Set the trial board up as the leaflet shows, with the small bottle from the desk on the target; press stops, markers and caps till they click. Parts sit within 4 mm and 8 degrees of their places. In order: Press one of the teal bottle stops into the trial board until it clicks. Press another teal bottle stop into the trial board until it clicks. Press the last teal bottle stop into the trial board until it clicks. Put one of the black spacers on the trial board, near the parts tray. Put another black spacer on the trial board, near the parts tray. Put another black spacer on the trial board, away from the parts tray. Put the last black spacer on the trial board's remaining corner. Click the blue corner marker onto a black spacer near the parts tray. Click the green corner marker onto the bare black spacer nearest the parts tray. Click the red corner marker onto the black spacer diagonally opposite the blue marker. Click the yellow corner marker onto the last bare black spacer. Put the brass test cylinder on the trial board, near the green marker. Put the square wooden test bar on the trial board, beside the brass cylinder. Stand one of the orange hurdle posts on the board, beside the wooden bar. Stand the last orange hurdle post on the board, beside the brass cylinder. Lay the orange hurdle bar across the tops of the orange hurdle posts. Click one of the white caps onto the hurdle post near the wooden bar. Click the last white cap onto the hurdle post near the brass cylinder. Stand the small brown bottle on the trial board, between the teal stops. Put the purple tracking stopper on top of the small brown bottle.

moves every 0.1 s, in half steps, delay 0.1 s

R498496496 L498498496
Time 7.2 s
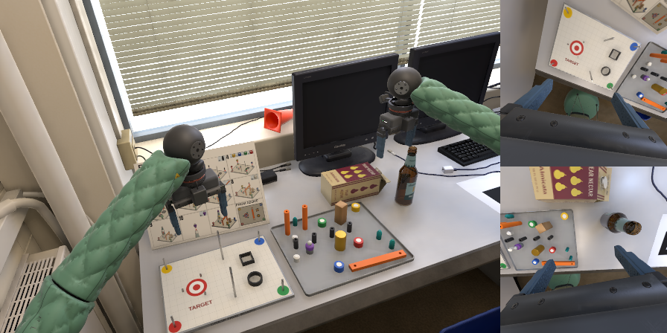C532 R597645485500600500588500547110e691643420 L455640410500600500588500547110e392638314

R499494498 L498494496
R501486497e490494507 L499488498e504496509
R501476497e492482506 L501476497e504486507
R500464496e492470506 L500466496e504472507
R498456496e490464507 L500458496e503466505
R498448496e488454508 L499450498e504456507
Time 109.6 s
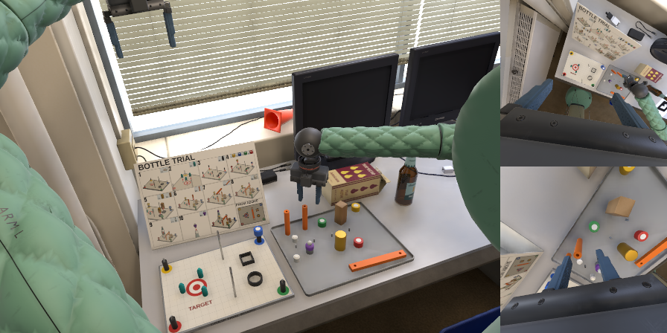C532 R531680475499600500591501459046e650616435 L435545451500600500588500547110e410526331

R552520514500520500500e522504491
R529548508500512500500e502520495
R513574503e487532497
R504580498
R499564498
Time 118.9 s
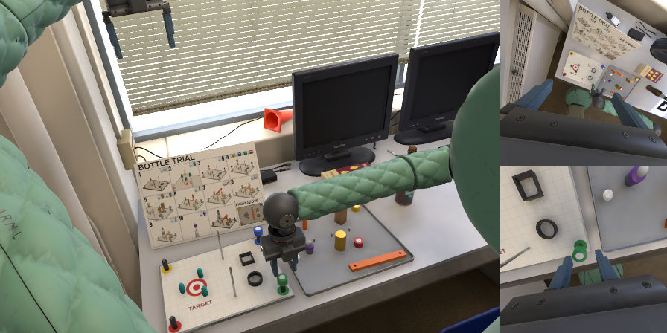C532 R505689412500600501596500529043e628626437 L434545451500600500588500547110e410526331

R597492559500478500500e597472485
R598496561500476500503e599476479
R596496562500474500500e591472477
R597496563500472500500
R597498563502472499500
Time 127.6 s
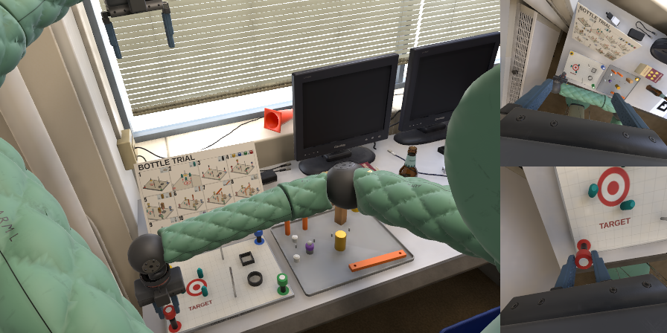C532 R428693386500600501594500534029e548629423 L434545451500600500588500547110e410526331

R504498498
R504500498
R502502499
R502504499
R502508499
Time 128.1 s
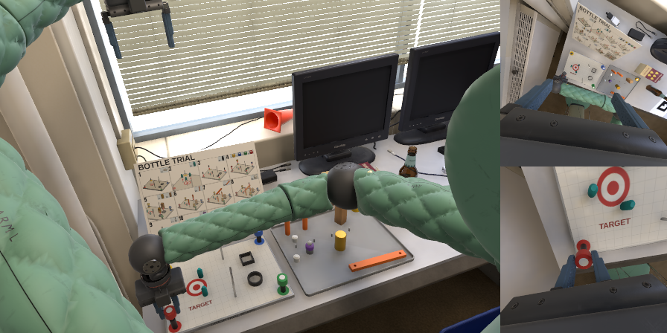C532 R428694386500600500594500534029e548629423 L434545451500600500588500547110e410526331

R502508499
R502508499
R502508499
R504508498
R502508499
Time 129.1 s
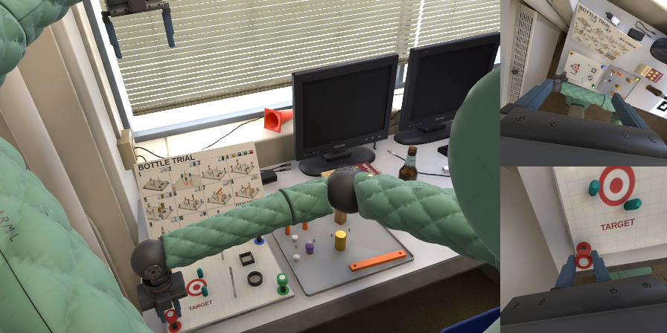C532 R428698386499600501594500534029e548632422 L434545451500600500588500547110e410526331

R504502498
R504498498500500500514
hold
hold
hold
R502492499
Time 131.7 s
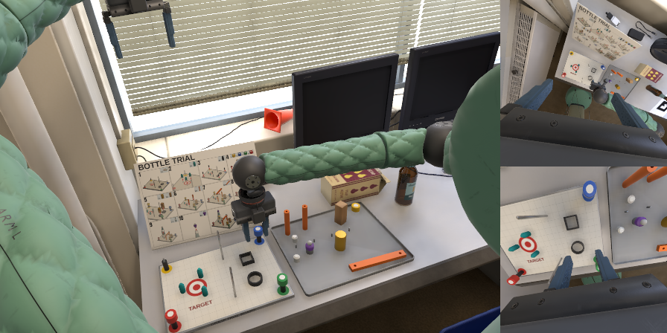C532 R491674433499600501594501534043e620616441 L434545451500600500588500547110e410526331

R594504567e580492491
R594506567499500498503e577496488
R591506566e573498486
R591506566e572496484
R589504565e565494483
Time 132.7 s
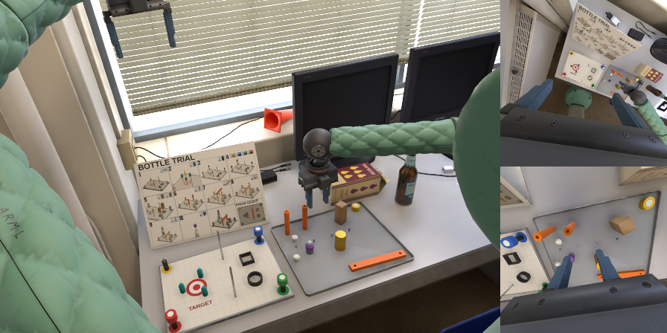C532 R539678469500600500594500535046e662610431 L435545451500600500588500547110e410526331

R592504568e542494481
R589506565e537490484
R588512563
R587526562
R573550553
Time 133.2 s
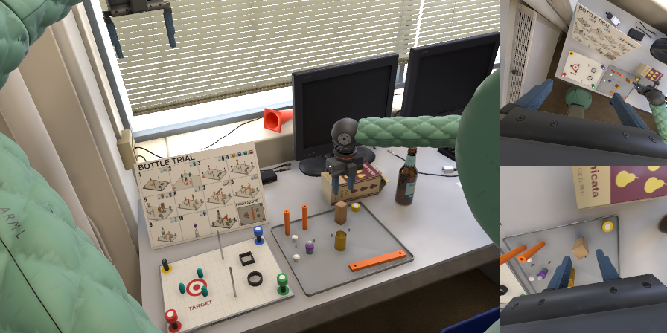C532 R563681487500600500594500535046e674608425 L435545451500600500588500547110e410526331

R559572542
R535578525
R517570512
R504548503e476518510
R499524498e481512507
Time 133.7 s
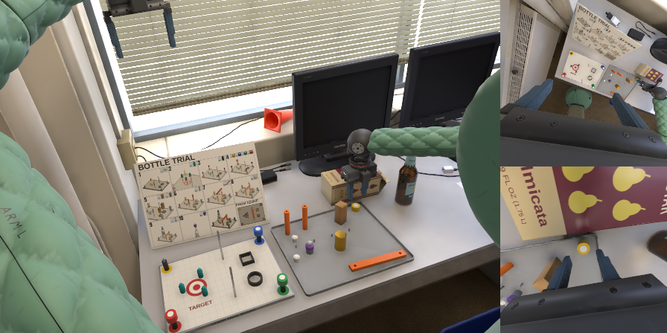C532 R574698495500600500594500534046e675613424 L435545451500600500588500547110e410526331

R498506496e485512505
Re487512504
hold
hold
hold
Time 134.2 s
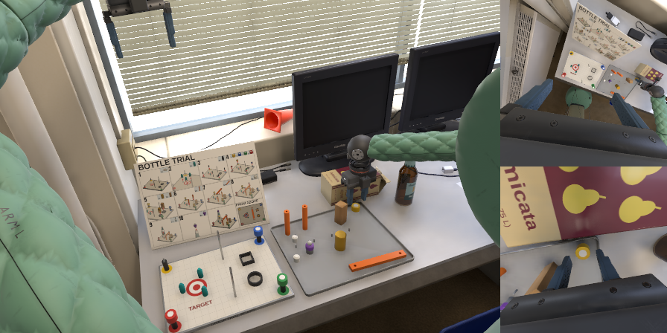C532 R574701495500600500594500534046e675614424 L435545451500600500588500547110e410526331

hold
hold
R496496497
hold
R496496497
hold
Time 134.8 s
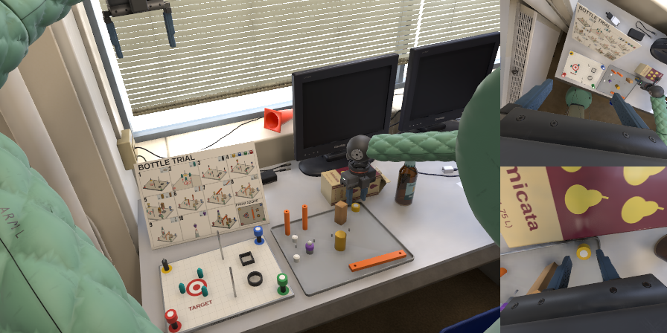C532 R573702495500600500594500534046e674614424 L435545451500600500588500547110e410526331

hold
R500510496
R500524496
R500528496
R499520498
R499508498
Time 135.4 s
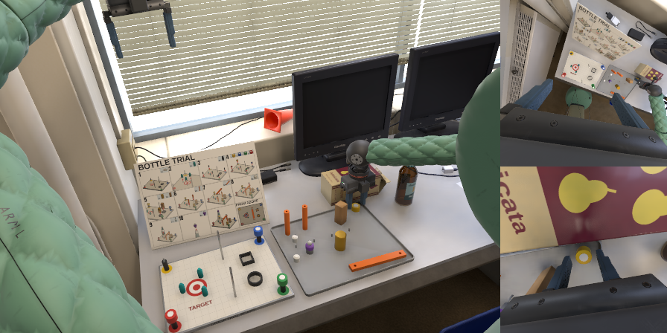C532 R573707495500600500594500534046e674616424 L435545451500600500588500547110e410526331

hold
hold
R498496496500502500471
hold
R499496498
hold
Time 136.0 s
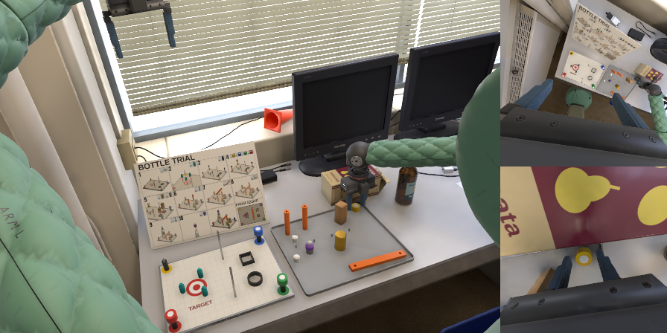C532 R573708495500600500594500534046e673617424 L435545451500600500588500547110e410526331

hold
hold
hold
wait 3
R499480498
R498460496
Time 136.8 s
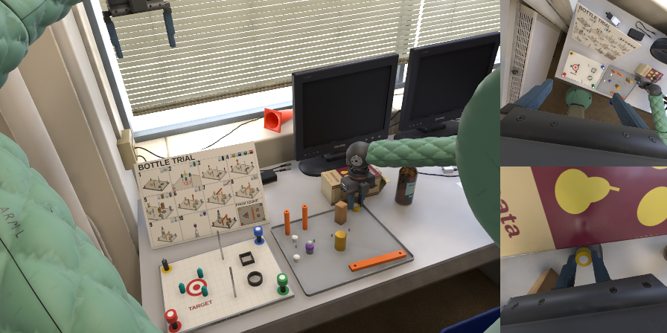C532 R573707495500600500594500534028e673617424 L435545451500600500588500547110e410526331

R496432496e496480506
R490412494e496472509
R473402487e485474514
R449408479500500500500
R423424471
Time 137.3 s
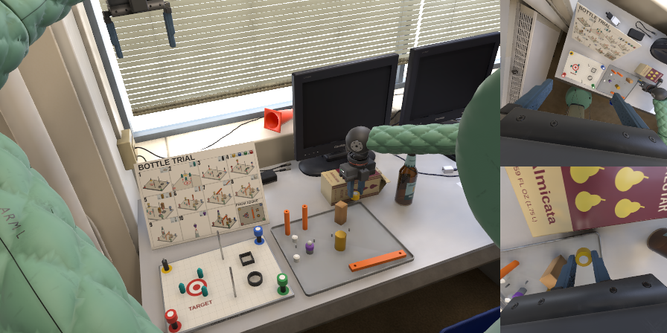C532 R569688493500600500594500534028e674609425 L435545451500600500588500547110e410526331

R409450465
R401470463e426508535
R398480462e420506536
R397486460
R394486457
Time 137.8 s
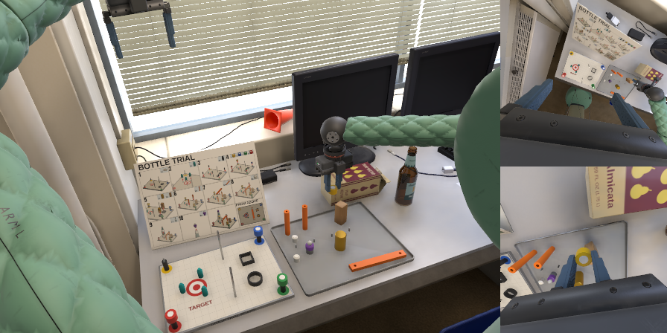C532 R545679485500600500594500534028e658609433 L435545451500600500588500547110e410526331

R396486458
R394486459e403514529
R394486459e403508526
R393486460e400508523
R394484459e400512519
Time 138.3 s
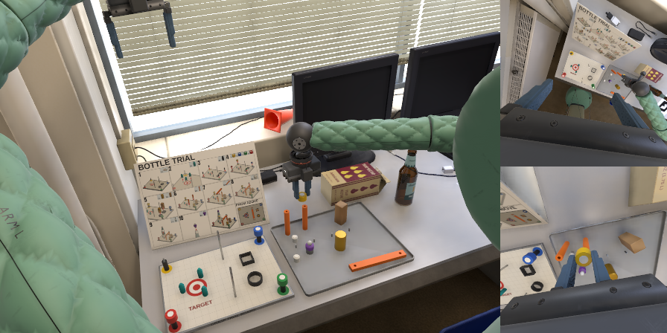C532 R521676476500600500594500534028e642611438 L435545451500600500588500547110e410526331

R397484460e398512515
R397486460e394510513
R398486462e393508509
R394486459e386510505
R394486459e391506501
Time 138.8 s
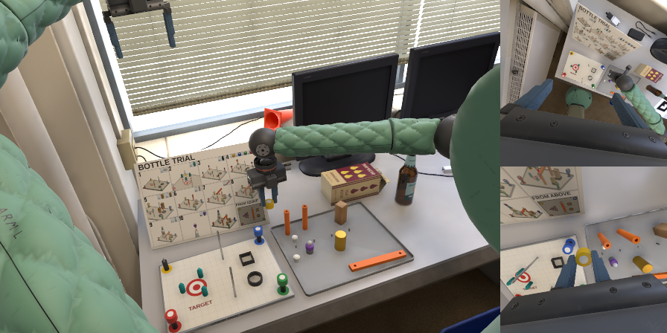C532 R493673466500600500594500534028e618612442 L435545451500600500588500547110e410526331

R394488459
R397486460
R397486460
R397484460e387500485
R398484462
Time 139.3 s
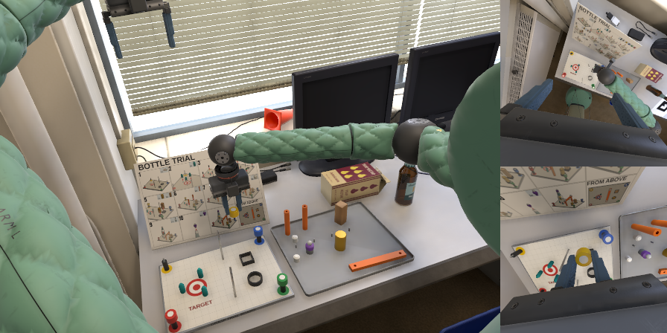C532 R463670455500600500594500534028e587612440 L434545451500600500588500547110e410526331

R397484460
R397488460
R397488460e384500464
R400488461e386494461
R400492461e383498454
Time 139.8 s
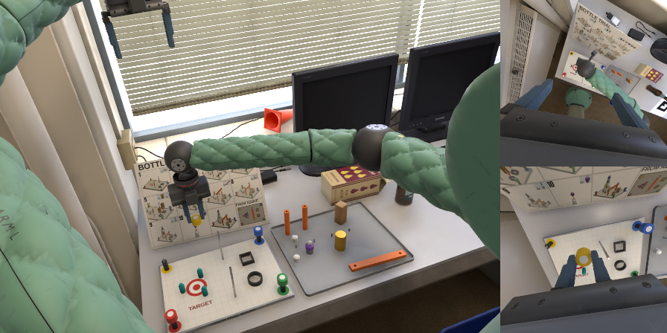C532 R436668445500600500594500534028e560610433 L434545451500600500588500547110e410526331

R402508462e384508446
R411530466e393520442
R434562475e417536446
R456584484e437546451
R483584493
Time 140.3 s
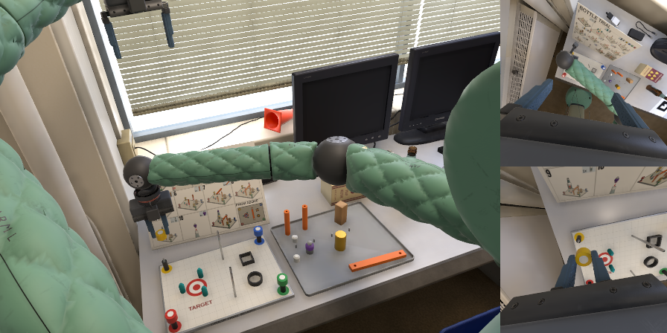C532 R413677437500600500594500534028e538614422 L434545451500600500588500547110e410526331

R496570497
R504546500
R504526500
hold
hold
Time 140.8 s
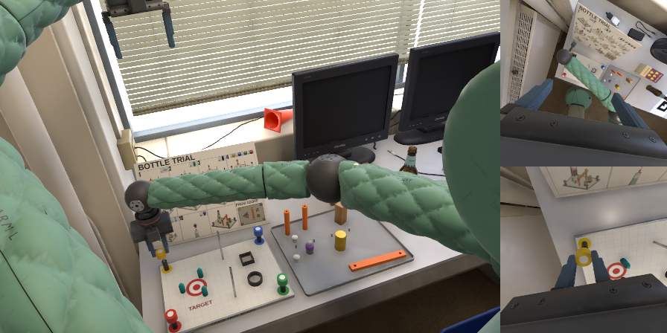C532 R411690436500600500594500534028e537620419 L434545451500600500588500547110e410525331

hold
R504498498
hold
hold
R504496500
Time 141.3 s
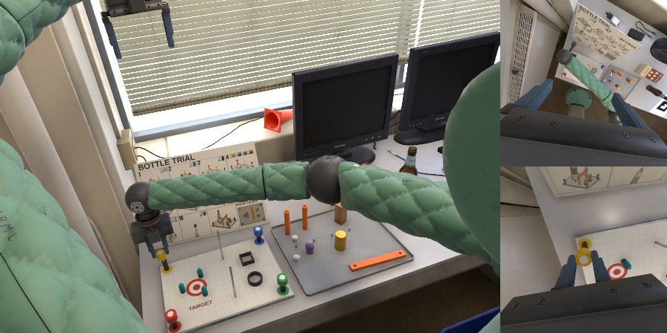C532 R411691436500600500594500534028e537621419 L434545451500600500588500547110e410525331

R506496499
R506496499
hold
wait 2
R504500498
R504502498
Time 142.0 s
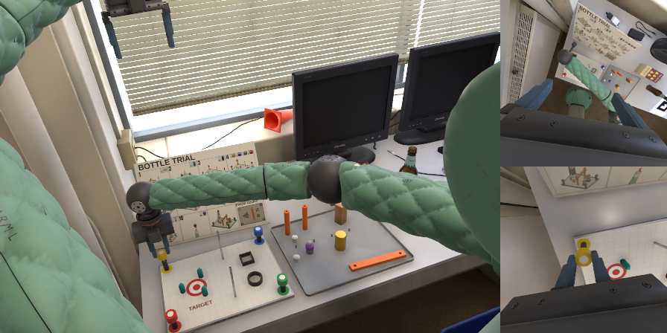C532 R411691436500600500594500534028e537621420 L434545451500600500588500547110e410525331

R504506500
R502506499
R502508499
R502508499
R504508500
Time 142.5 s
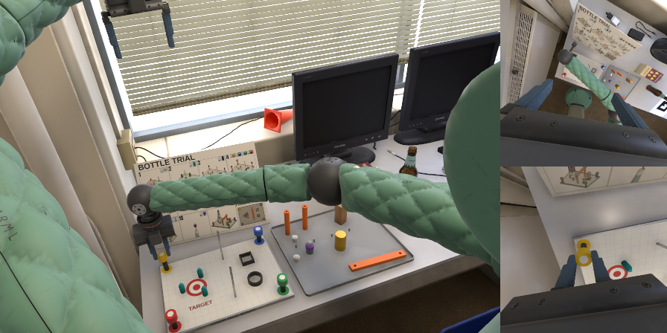C532 R412694436500600500594500534028e537623419 L434545451500600500588500547110e410525331

R504506498
R502506499
R502508499
hold
R502506499
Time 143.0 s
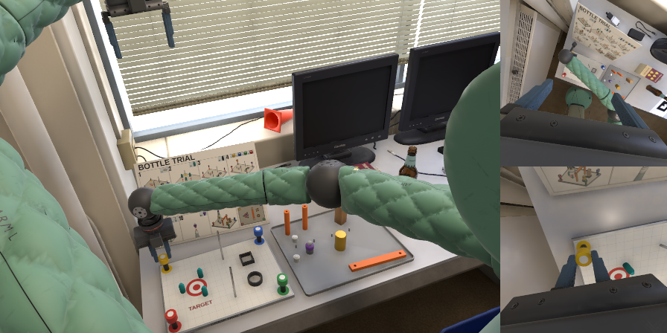C532 R412696436500600500594500534028e537624418 L434545451500600500588500547110e410525331

hold
hold
R502502499
R504498498500500500515
R504496498
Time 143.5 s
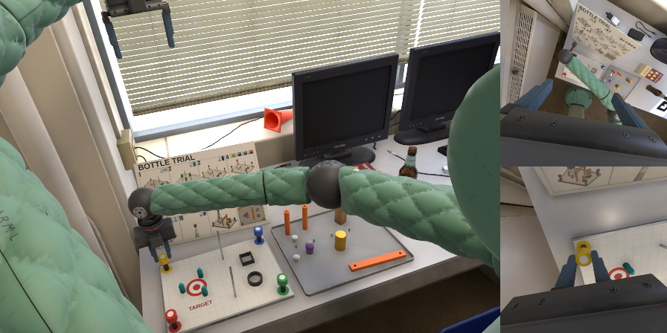C532 R412696436500600500594500534028e536624418 L434545451500600500588500547110e410526331

hold
hold
R504492498
R504478498e485490492
R510464497
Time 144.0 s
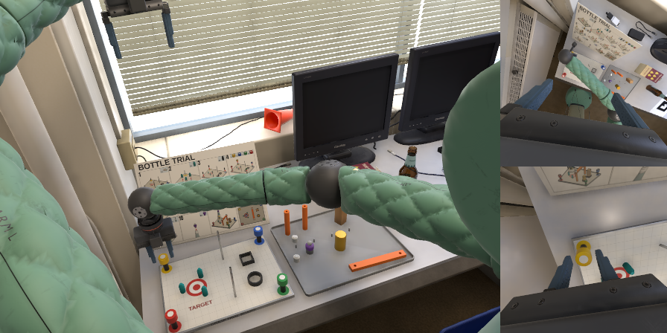C532 R412696436500600500594500534043e537624419 L434545451500600500588500547110e410525331

R534452492
R564452486
R591462481
R605480477e590506542
R611492476
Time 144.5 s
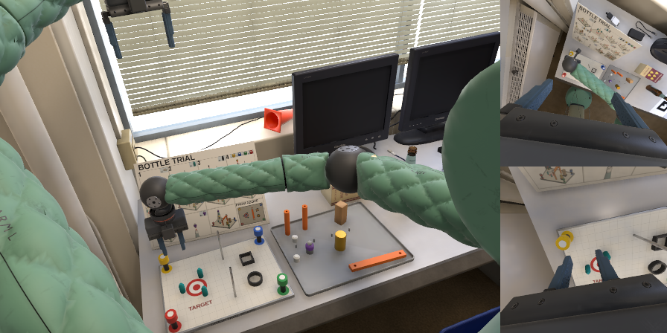C532 R426686433500600501594500534043e550620427 L434545451500600500588500547110e410525331

R614496477
R615496480
R616496482500500500503e602510525
R618496486e603504522
R618496490e600504517
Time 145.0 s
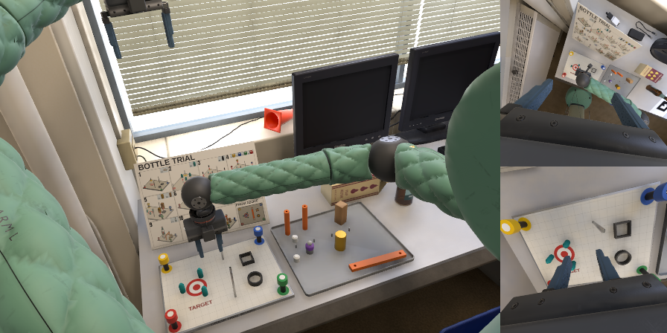C532 R458685428499600502594500534046e584621438 L434545451500600500588500547110e410526331

R616496495e600506512
R616496500e603504509
R614496505e603500504
R614496510497500499504e603498500
R617496515e606496496
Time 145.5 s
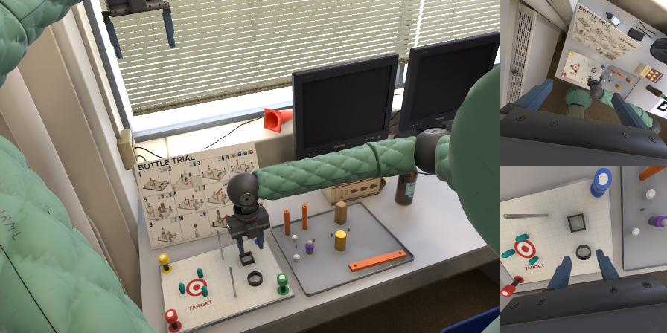C532 R484684429499600501594500534046e607620441 L434545451500600500588500547110e410526331

R613498520e601496492
R608496524e599492488
R611496529e599490484
R607496531e596488481
R609496535
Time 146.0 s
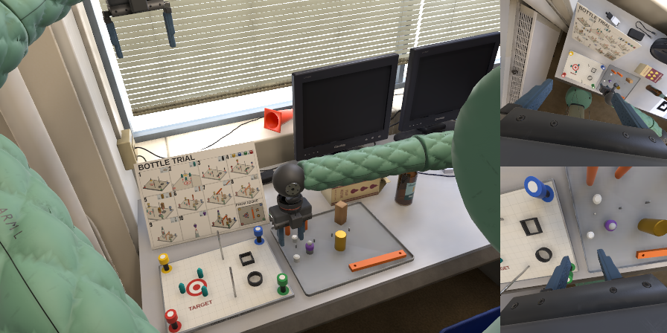C532 R513684435499600500594501534050e637617438 L435545451500600500588500547110e410526331

R606494537
R605496539
R604500542e583482470
R595508537
R577522533
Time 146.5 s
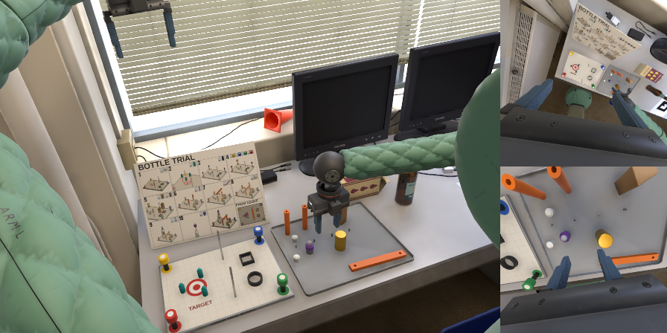C532 R541684446499600500594501534050e663612430 L435545451500600500588500547110e410526331

R551534521
R525532510
R508522503
R499508498
hold
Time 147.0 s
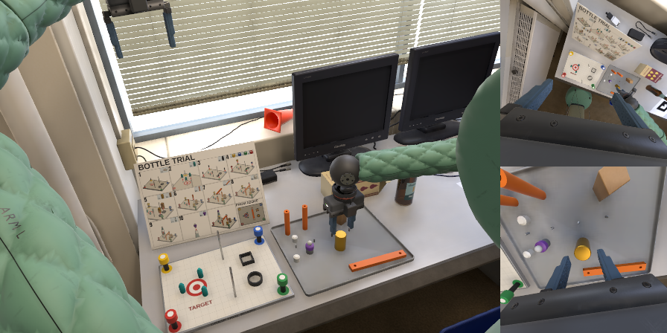C532 R551692450499600500594501534050e673613425 L435545451500600500588500547110e410526331

hold
hold
hold
hold
R497498499
R495498498
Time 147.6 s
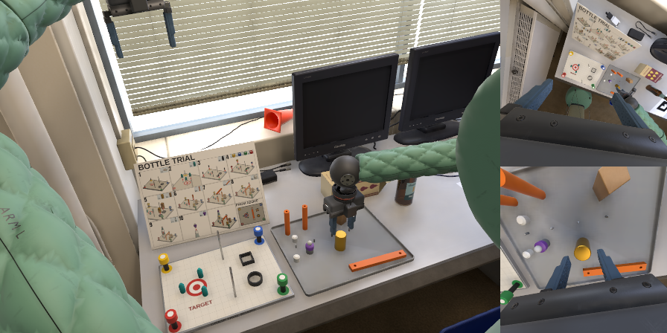C532 R551692450499600500594501534050e673613425 L435545451500600500588500547110e410526331

hold
hold
R498498496
R498510496
R500524496
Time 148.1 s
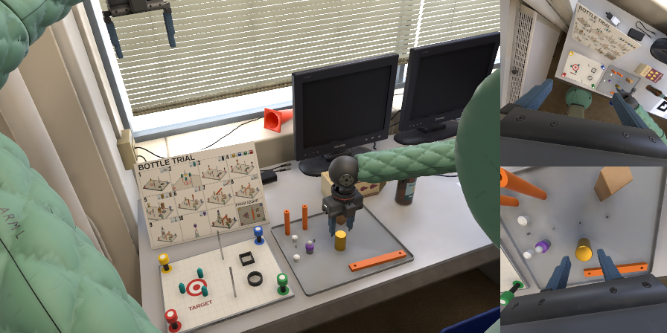C532 R550692450499600500594501534050e672613426 L435545451500600500588500547110e410526331

R501536497
R501542497
R499534498
R499522498
hold
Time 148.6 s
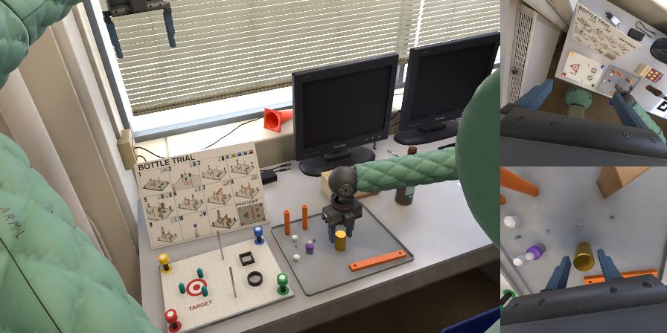C532 R550702450500600500594500534050e671617425 L435545451500600500588500547110e410526331

hold
hold
R501496497500498500472
Re487498506
hold
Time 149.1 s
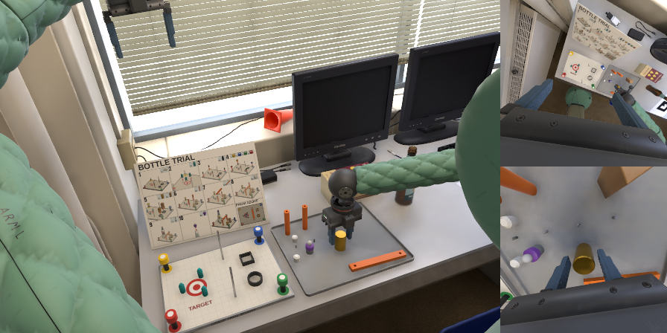C532 R550703450500600500594500534049e671617425 L435545451500600500588500547110e410526331

hold
R498498496
hold
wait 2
R498482496
R496464496
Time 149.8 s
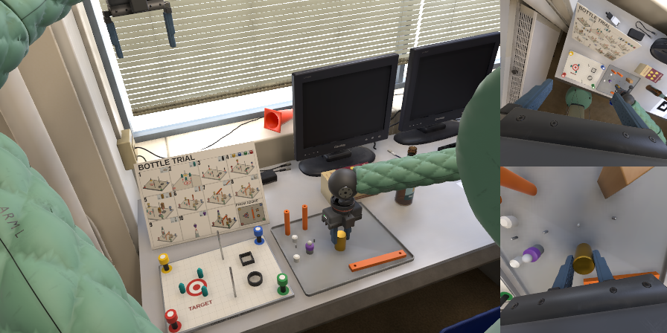C532 R550702450500600500594500535034e671616426 L435545451500600500588500547110e410526331

R482438491502502499500
R465420484502504499500
R439422472500504500500
R421440463500506500500e426498535
R406460460500508500500e410506539
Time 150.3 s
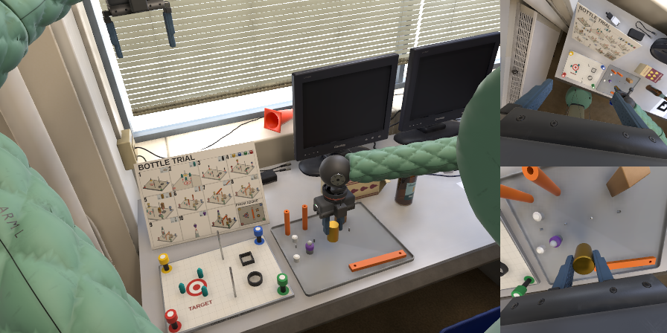C532 R538686445500600500595500531034e663614430 L435545451500600500588500547110e410526331

R402474457500508500500e402512536
R402486455500510500500e397520531
R402492457501510502500e397520527
R401498454501510502500
R401500454500510500500
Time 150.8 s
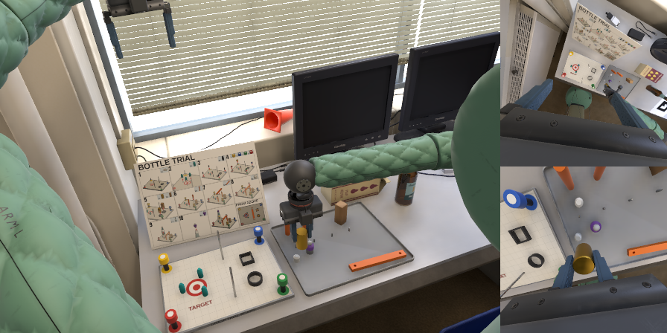C532 R516684436500600500597500524034e644616436 L435545451500600500588500547110e410526331

R399500454500510500500
R401502458501508502500e391522510
R402508455501508502500e391522505
R411516460500508500500e397524500
R432528467
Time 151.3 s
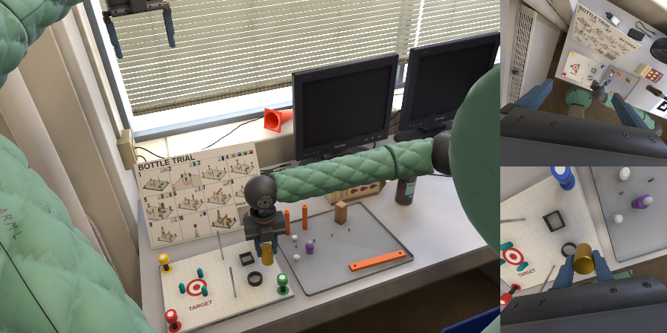C532 R490687424500600500599500516034e617622440 L434545451500600500588500547110e410526331

R455534478
R481530489501502502500
R496518496
hold
hold
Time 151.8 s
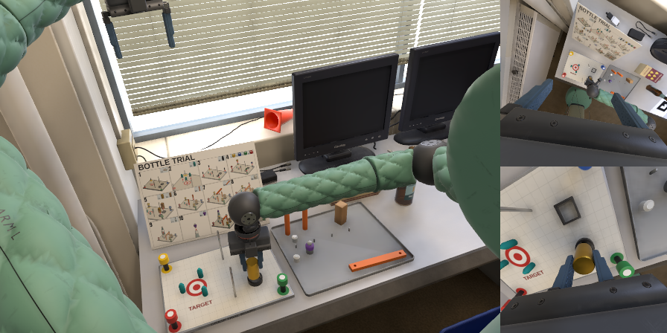C532 R481695421499600500599501513034e606627439 L434545451500600500588500547110e410526331

R502494499
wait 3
R504494498
hold
hold
R502496499
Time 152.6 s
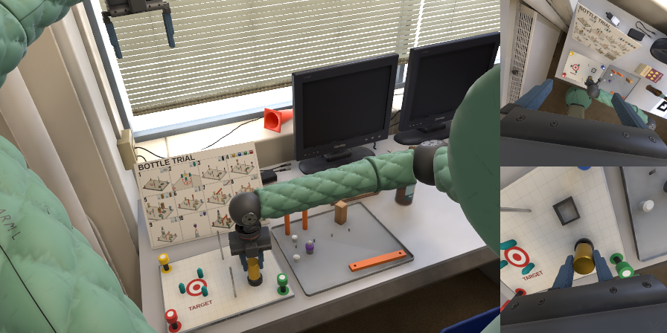C532 R482695421499600500599501514034e606627438 L434545451500600500588500547110e410526331

hold
hold
hold
R501498497
R501502497
R501506497
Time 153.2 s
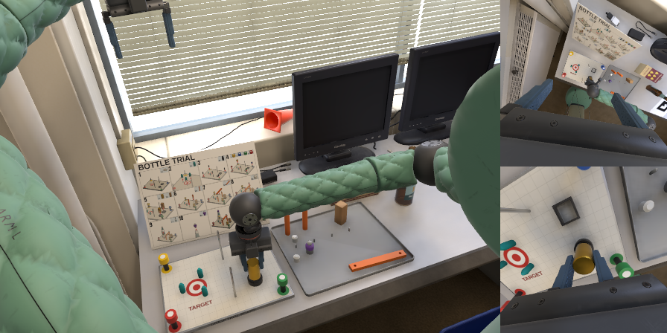C532 R482695421499600500599501514034e606628438 L434545451500600500588500547110e410526331

R502506499
R502506499
R502506499
R501506497
R501506497
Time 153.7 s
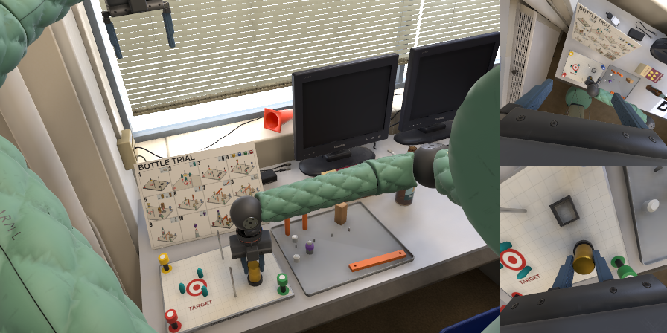C532 R482698421499600500599501514034e606629438 L434545451500600500588500547110e410526331

R501506497
R502504499
hold
hold
hold
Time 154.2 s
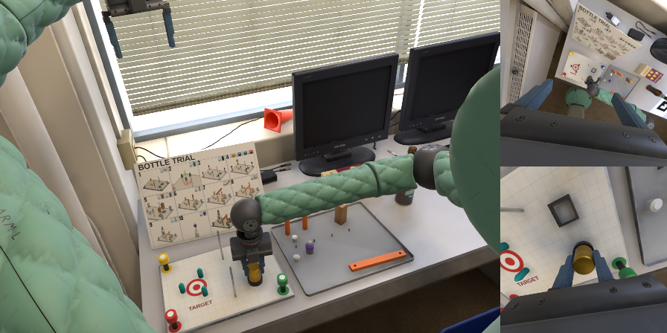C532 R482700421499600500599501514034e606630438 L434545451500600500588500547110e410526331

R502494499
hold
hold
hold
hold
hold
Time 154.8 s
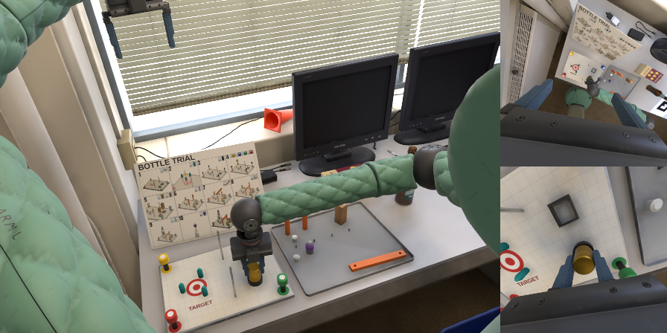C532 R482700421499600500599501514034e607630438 L434545451500600500588500547110e410526331

hold
hold
R501494497500500500514
R501496497
hold
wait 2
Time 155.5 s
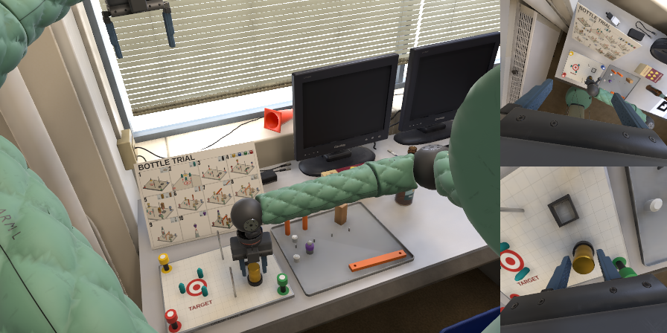C532 R482700421499600500599501514048e607630438 L434545451500600500588500547110e410526331

R502490499
R500478500
R503456501
R508436503501498497500
R528434520502494499500
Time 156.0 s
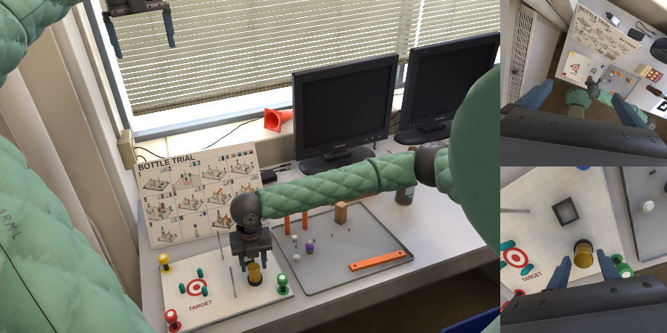C532 R482694421499600500599501514048e607628438 L434545451500600500588500547110e410526331

R554446540500490500500e549466509
R575466556500488500500e572472504
R583478563500484500500e578480499
R587486566500482500500e576482495
R586490564499482498500e575482494
